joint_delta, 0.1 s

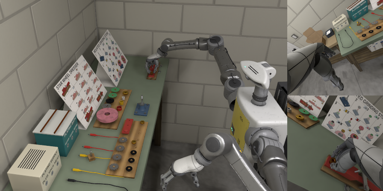R joints 82 107 -97 79 118 -44 -8, 520 -771 57, -1 6 -100, 98 -18 -3, 14, tips 16 35 134, 26 68 135, 7 64 135, -11 46 60. L joints 18 89 21 137 89 -93 52, 461 401 202, 0 0 -100, -100 0 0, 104, tips 9 10 133, 25 -112 135, 7 -113 135, -11 -113 131. Torso joints 614. Base. Camera 610 1180 1083, -1 -85 -53, -100 2 0

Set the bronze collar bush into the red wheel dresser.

R500492501486507485494486t500510498i498492497m500498499r500499501 B500500500
